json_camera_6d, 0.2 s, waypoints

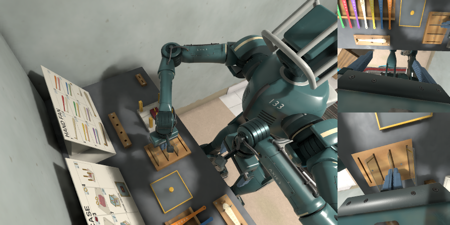R -25 152 1030, -5 59 81, -87 37 -33, 2. L 203 173 748, -4 59 81, -32 -77 55, 110. Base. Camera 1768, 4 -59 -81
{"right": {"position": [-0.025, 0.152, 1.030], "rotation": [0.496, 0.714, -0.494, -0.867, 0.375, -0.329], "gripper": 0.002}, "left": {"position": [0.203, 0.173, 0.748], "rotation": [-0.947, 0.236, -0.218, -0.318, -0.773, 0.549], "gripper": 0.110}, "base": [0.000, 0.000, 0.000]}

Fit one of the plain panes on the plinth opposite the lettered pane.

{"right": {"position": [-0.023, 0.140, 1.015], "rotation": [0.488, 0.718, -0.496, -0.871, 0.368, -0.325], "gripper": 0.000}, "left": {"position": [0.203, 0.173, 0.748], "rotation": [-0.947, 0.235, -0.218, -0.318, -0.773, 0.549], "gripper": 0.110}, "base": [0.000, 0.000, 0.000]}
